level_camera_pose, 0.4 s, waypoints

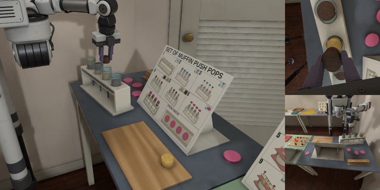R -162 331 1018, -12 98 16, 82 0 57, 31. Base. Camera 550, 0 45 89, 100 0 0
R459583505488598516582500557031 B500500500

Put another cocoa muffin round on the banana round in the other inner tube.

R459586507488598517582500557029
